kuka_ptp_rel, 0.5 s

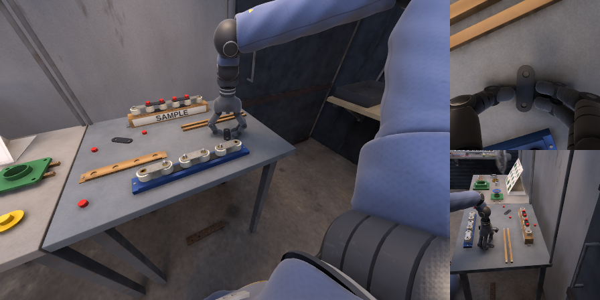R joints 141 44 -133 121 -69 27 -87, 641 -296 4, 0 0 -100, -41 -91 0, 34, tips 0 -29 158, 15 27 160, -15 27 160. Torso joints 409. Base. Camera 131 -42 385, 69 -33 -64, -43 -90 0

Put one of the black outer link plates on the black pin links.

GRIP(24.6)
SET_thumb({thumb_x 0.0, thumb_y 1.9, thumb_z -1.1})
SET_index({index_x 0.0, index_y -3.6, index_z -1.2})
SET_middle({middle_x 0.0, middle_y -3.6, middle_z -1.2})
